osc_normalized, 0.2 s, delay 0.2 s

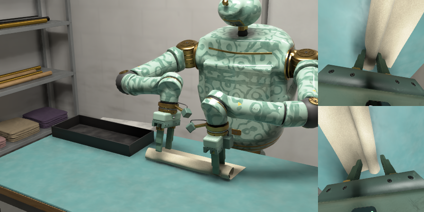R 538 -103 50, 22 -1 -98, 98 0 22, 53. L 544 103 28, -7 3 -100, -100 0 7, 31. Camera 1604 558 604, -80 -51 -31, -53 85 -2

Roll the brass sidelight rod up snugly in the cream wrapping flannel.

[0.012, 0.001, -0.034, 0.003, 0.293, 0.005, 0.19, -0.022, -0.002, -0.008, -0.002, -0.284, -0.009, 0.62]
